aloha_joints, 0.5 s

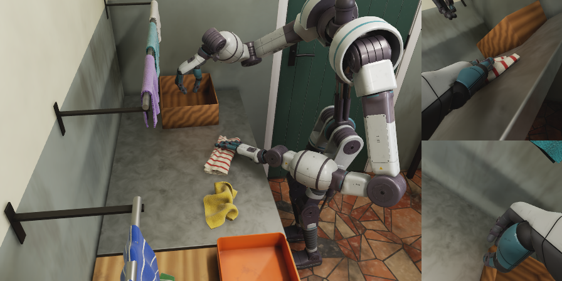R joints 47 37 -38 122 31 -98 48, 626 -143 1085, 0 0 -100, 100 0 0, 25, tips 21 35 153, 30 80 155, 6 81 155. L joints -5 35 -36 118 5 -24 17, 416 32 764, 34 -27 -90, -71 55 -44, 35, tips 72 -128 92, 38 -176 120, 6 -191 124. Torso joints 566. Base. Camera 666 1351 1913, -7 -79 -60, -100 10 -1
[-0.083, 0.614, -0.634, 2.057, 0.085, -0.418, 0.290, 0.30, 0.072, -0.128, 0.092, 0.038, -0.176, 0.120, 0.006, -0.191, 0.124, 0.829, 0.642, -0.664, 2.125, 0.534, -1.714, 0.836, 0.21, 0.021, 0.035, 0.153, 0.030, 0.080, 0.155, 0.006, 0.081, 0.155, 0.566, 0.000, 0.000, 0.000]

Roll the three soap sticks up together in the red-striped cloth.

[-0.133, 0.621, -0.625, 2.088, 0.044, -0.413, 0.305, 0.29, 0.072, -0.128, 0.092, 0.039, -0.176, 0.120, 0.006, -0.188, 0.127, 0.830, 0.641, -0.664, 2.126, 0.533, -1.715, 0.836, 0.21, 0.021, 0.034, 0.153, 0.029, 0.081, 0.155, 0.006, 0.080, 0.155, 0.566, 0.000, 0.000, 0.000]
